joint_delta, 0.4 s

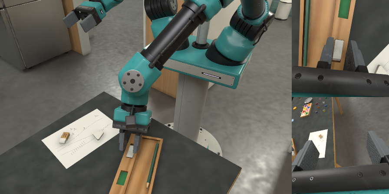R joints -7 11 145 25 -54 156, 491 -301 247, 94 -13 -32, -17 -98 -11, 94. L joints -13 55 85 112 -35 82, 716 66 46, 48 16 -86, 31 -95 0, 27. Camera 1061 321 549, -68 -40 -61, -51 86 0

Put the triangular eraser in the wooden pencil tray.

L424513508366482643522
